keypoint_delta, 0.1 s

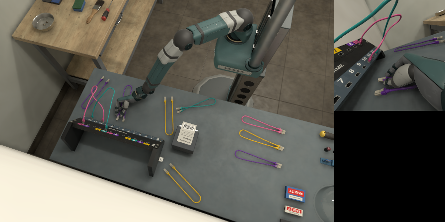R -345 1234 487, -36 41 -84, -91 2 40, 1, tips 10 36 126, 17 59 127, 7 45 62. Base. Camera 2090, -5 93 38, 100 5 0

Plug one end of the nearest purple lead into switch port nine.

R500503500505501499497501503t499496499i501504499m500500500 B500500500
